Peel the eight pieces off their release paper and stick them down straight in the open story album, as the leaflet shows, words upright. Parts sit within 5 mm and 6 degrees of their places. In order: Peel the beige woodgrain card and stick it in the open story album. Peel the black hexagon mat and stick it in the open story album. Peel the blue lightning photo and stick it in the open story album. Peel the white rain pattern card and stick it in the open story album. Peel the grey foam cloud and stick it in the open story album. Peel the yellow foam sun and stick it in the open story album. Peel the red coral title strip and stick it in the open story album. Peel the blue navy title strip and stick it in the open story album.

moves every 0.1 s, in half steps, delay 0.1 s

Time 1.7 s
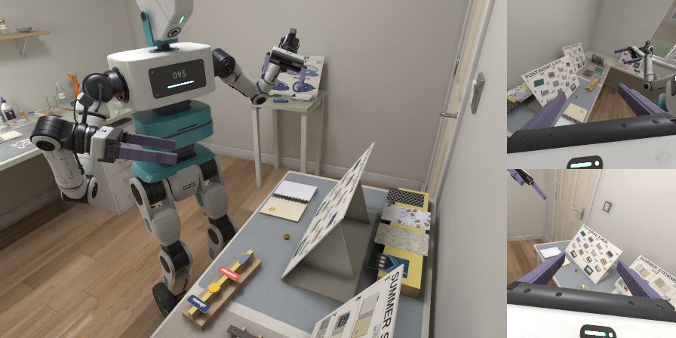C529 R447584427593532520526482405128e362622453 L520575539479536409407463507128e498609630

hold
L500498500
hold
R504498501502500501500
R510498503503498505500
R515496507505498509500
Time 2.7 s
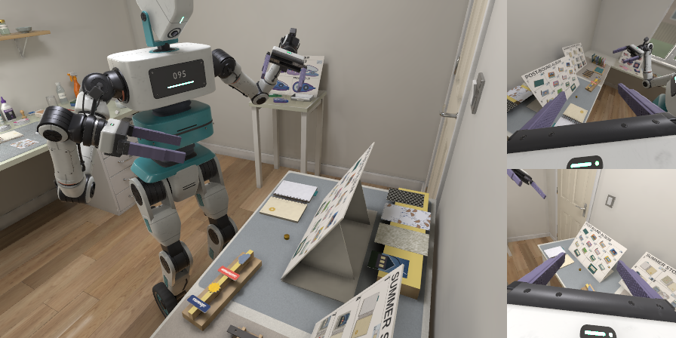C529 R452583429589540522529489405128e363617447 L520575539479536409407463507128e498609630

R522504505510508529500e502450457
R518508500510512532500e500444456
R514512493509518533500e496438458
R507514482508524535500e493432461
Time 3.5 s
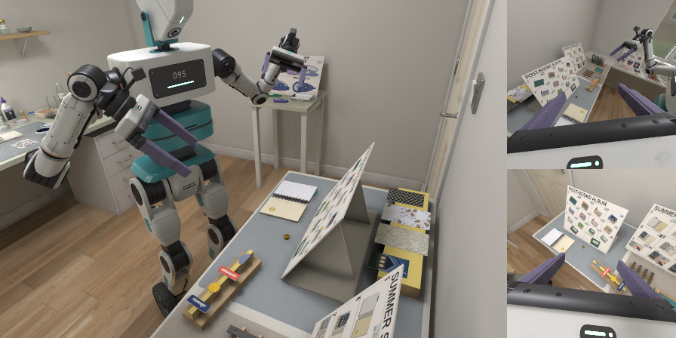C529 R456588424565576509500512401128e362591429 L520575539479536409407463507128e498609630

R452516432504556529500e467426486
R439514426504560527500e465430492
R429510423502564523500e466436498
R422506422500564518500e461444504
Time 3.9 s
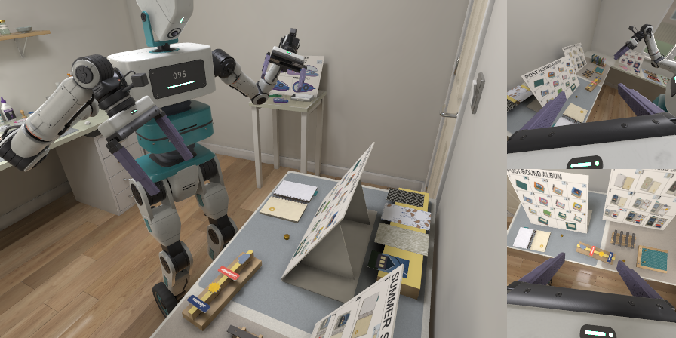C529 R446592409544589488456510411128e355575426 L520575539479536409407463507128e498610630

R416504425499564514500e457448508
R411502432498564512500e458454510
R409500438498562509500e461464512 Le502498501
R413500446498558506500e463470516
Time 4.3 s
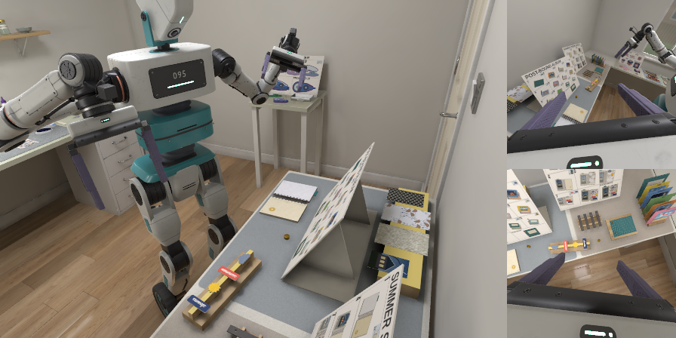C529 R428593393524593471418503442128e346563427 L520575539479535409407463507128e498609630

R417502452497552503500e467478514
R424502460499546502500e469482516
R433504471499540502500e473486514
R445502478499534502500e481492510
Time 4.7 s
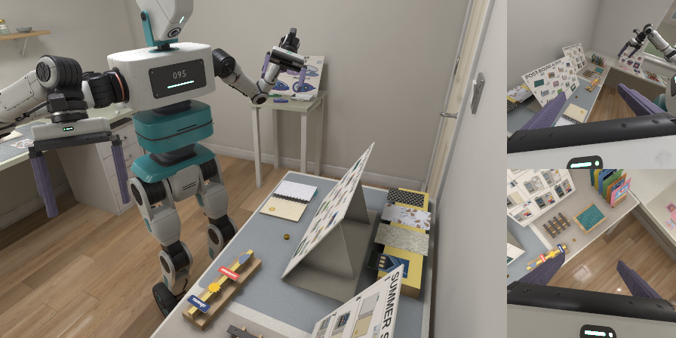C529 R409593383508593464402500479128e338558431 L520574539479535409407463507128e498609631

R456502484500526500500e485492508
R468502489500518500500e489492507
R482502493500512500500
R494500498
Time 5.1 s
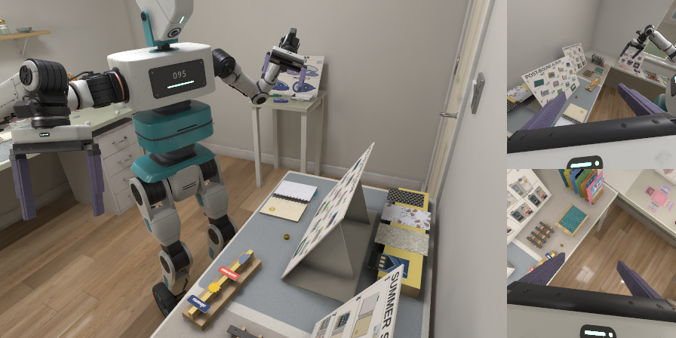C529 R399594379500593463400500500128e335556433 L520575539479535409407463507128e498609631

R498500499499500502500
R500500500
hold
hold
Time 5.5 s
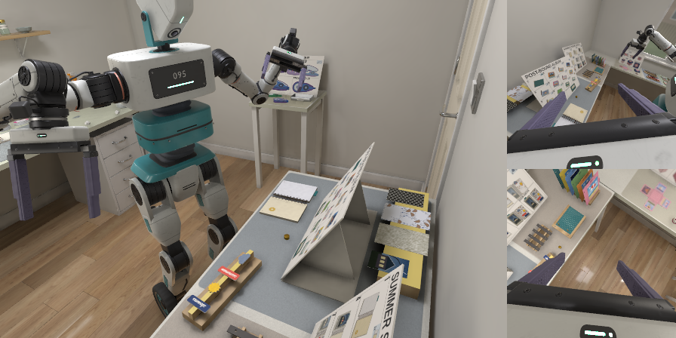C529 R398594378499593463400500502128e334556433 L520575539479535409407463507128e498609631

B501500504
B503500511
B506500521
R503500500 B508500530
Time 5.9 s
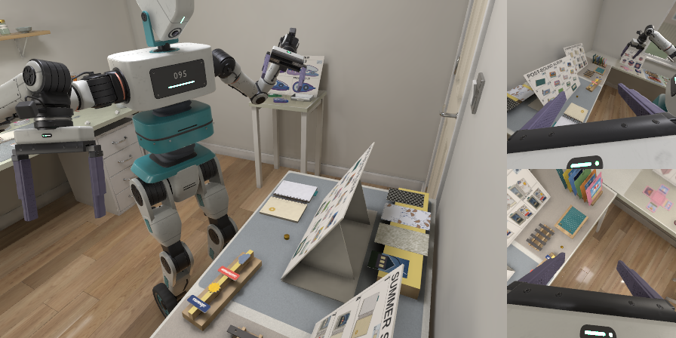C529 R403594378500593462400500500128e337556431 L521574541481536409407463505128e497609632

L502500501 B511500538
B513501545
R503500500 B515501552
B516501559
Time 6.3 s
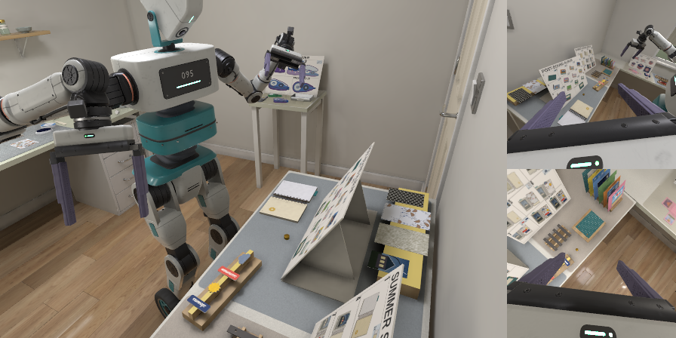C529 R428594374504593463401500488128e353556421 L524574551492536407407463494128e491609637

B518501565
B519501570
B521501574
R502500501 L499500502 B522502577
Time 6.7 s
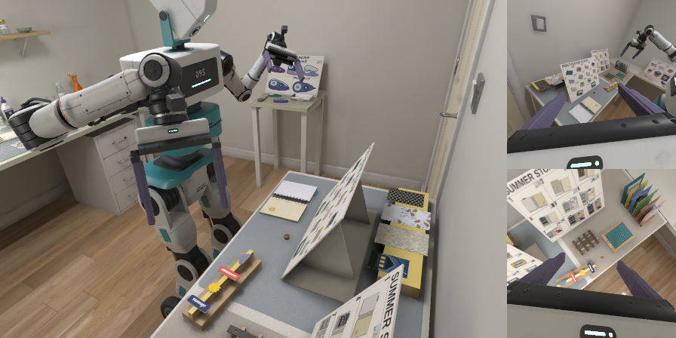C529 R469594376512593465405500468128e385556407 L527574569511535407411463475128e478609646

B522502579
B522502581
R500498500 B522502581
B522501580
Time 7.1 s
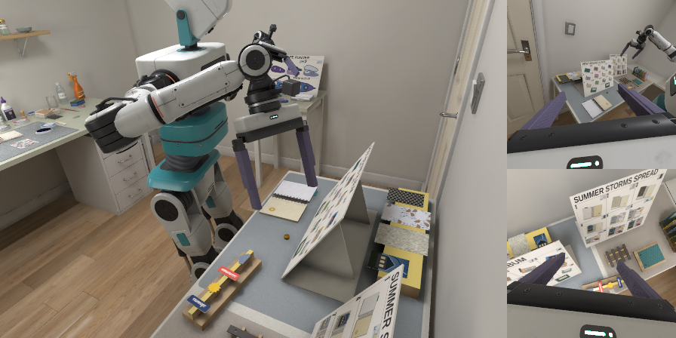C529 R517594389520593469416500446128e428556399 L526574591533535413419463454128e460609653

B522501579
L500500500 B521501576
B520502572
B519502568
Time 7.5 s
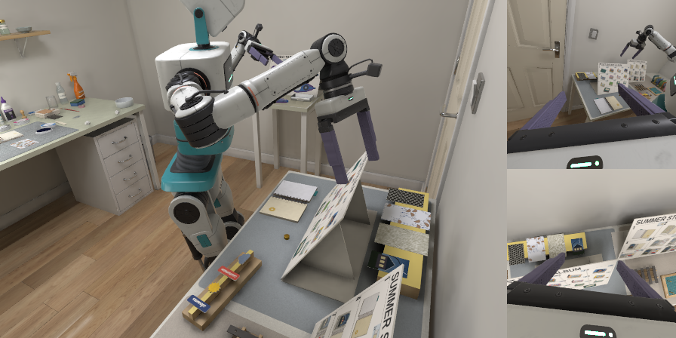C529 R558594413527593474431500427128e471556401 L520574610553535423432463436128e441609656

B518501563
R498500499 B516500557
L501500498 B514500549
B511501542
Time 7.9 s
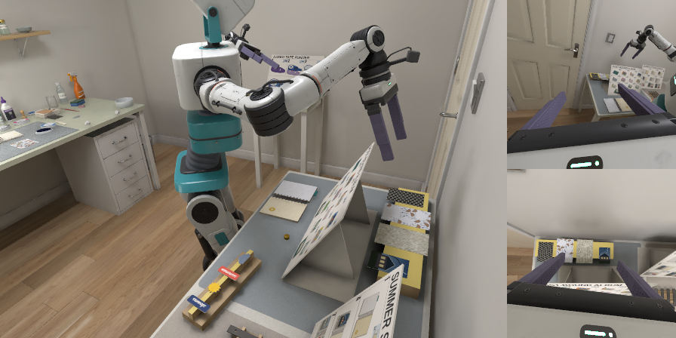C529 R587594437531593479446499416128e504556410 L513574625566535434445463425128e425609654

B509501534
R498500499 B507500526
B505500517
R498500496 L503500497 B502500508
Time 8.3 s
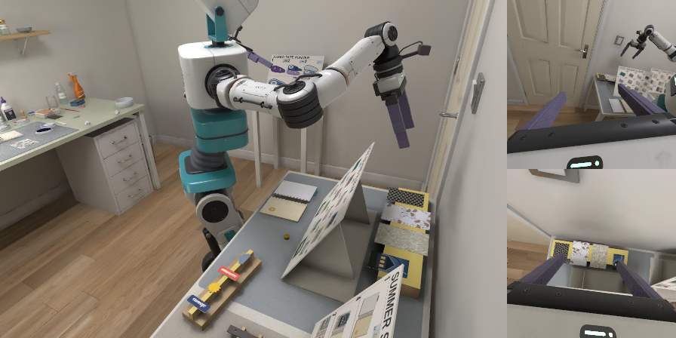C529 R599594452533593482454499411128e521556418 L508575632572535441453463420128e417609652

L501500498
hold
hold
hold
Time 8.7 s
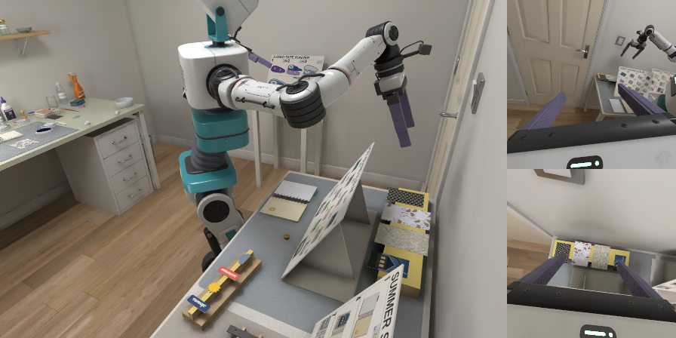C529 R599594453533593483455500411128e523556419 L507574632573535441453463420128e416609652

hold
hold
R497520495502500501478
R493544486502500504500
R488568480505500509500
